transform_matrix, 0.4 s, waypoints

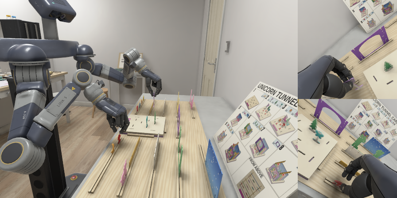R 402 -187 872, 6 1 -100, 100 0 6, 13, tips 15 33 124, 24 61 125, 7 61 125, -10 41 66, -22 40 59. L 511 112 943, 6 0 -100, -100 1 -6, 0, tips 15 -40 124, 24 -53 125, 6 -52 125, -10 -42 56, -22 -42 51. Base. Camera 605 -808 1197, -13 95 -29, 99 14 1
right matrix: 0.004 0.998 0.063 0.402 1.000 -0.005 0.011 -0.187 0.011 0.062 -0.998 0.872; gripper: 0.013; thumb: 0.015 0.033 0.124; index: 0.024 0.061 0.125; middle: 0.007 0.061 0.125; ring: -0.010 0.041 0.066; little: -0.022 0.040 0.059
left matrix: -0.008 -0.998 0.061 0.511 -1.000 0.008 0.002 0.112 -0.003 -0.061 -0.998 0.943; gripper: 0.000; thumb: 0.015 -0.040 0.124; index: 0.024 -0.053 0.125; middle: 0.006 -0.052 0.125; ring: -0.010 -0.042 0.056; little: -0.022 -0.042 0.051
base: 0.000 0.000 0.000

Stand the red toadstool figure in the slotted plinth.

right matrix: 0.006 0.998 0.062 0.402 1.000 -0.006 0.005 -0.189 0.005 0.062 -0.998 0.869; thumb: 0.015 0.032 0.124
left matrix: -0.008 -0.998 0.060 0.496 -1.000 0.008 -0.001 0.032 0.000 -0.060 -0.998 0.919; thumb: 0.015 -0.051 0.120; index: 0.022 -0.049 0.123; middle: 0.005 -0.046 0.122; little: -0.021 -0.041 0.052
